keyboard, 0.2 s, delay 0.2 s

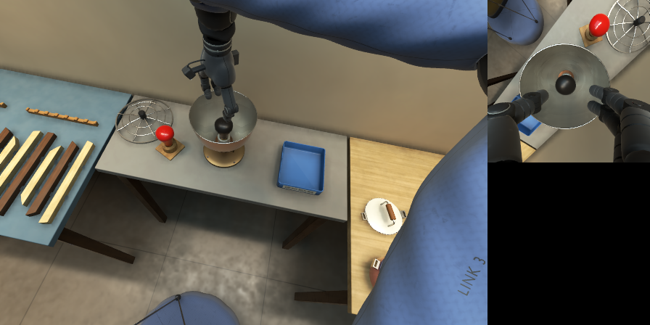R -34 534 470, 0 100 1, -46 -1 89, 70, tips 0 -47 176, 15 45 178, -15 46 178. Base. Camera 779, 5 88 47, 100 -6 0

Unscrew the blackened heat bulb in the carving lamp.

> a1 f4 s2 e4
